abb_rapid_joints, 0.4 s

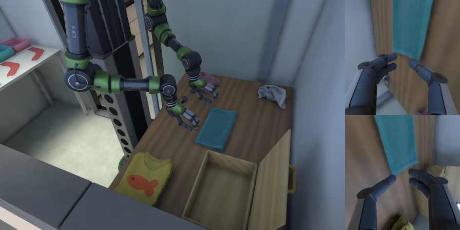R joints -34 -24 104 -2 -74 39, 368 -100 79, 72 -2 -69, 69 -7 72, 26, tips 0 -22 145, 12 21 147, -12 21 147. L joints -28 -25 104 -4 -72 30, 379 123 80, 74 0 -67, -67 -1 -74, 24, tips 0 22 145, 12 -20 147, -12 -20 146. Torso joints 795. Base. Camera 659 -713 813, -39 61 -69, 87 48 -7
T_ROB_R: MoveAbsJ [-34.5,-23.9,103.8,-2.2,-74.0,38.6], vmax, fine, tool0;
T_ROB_R: g_MoveTo 26.0;
T_ROB_R: Set_thumb [0.0,-22.1,145.2];
T_ROB_R: Set_index [11.5,21.0,146.5];
T_ROB_R: Set_middle [-11.5,20.9,146.6];
T_ROB_L: MoveAbsJ [-28.4,-24.7,103.9,-3.7,-72.5,29.8], vmax, fine, tool0;
T_ROB_L: g_MoveTo 24.3;
T_ROB_L: Set_thumb [0.0,21.5,145.3];
T_ROB_L: Set_index [11.5,-20.3,146.8];
T_ROB_L: Set_middle [-11.5,-19.6,146.2];
Set_torso [795.4];
Set_base [0.0,0.0,0.0];

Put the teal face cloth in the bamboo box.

T_ROB_R: MoveAbsJ [-30.9,-17.9,102.2,8.5,-80.0,48.1], vmax, fine, tool0;
T_ROB_R: g_MoveTo 31.0;
T_ROB_R: Set_thumb [0.0,-24.0,145.2];
T_ROB_R: Set_index [11.5,23.8,146.5];
T_ROB_R: Set_middle [-11.5,23.6,146.6];
T_ROB_L: MoveAbsJ [-20.7,-25.8,106.9,-2.2,-75.8,23.8], vmax, fine, tool0;
T_ROB_L: g_MoveTo 24.9;
T_ROB_L: Set_thumb [0.0,21.4,145.4];
T_ROB_L: Set_index [11.5,-20.7,146.9];
T_ROB_L: Set_middle [-11.5,-19.7,146.2];
Set_base [-0.1,0.0,0.0];
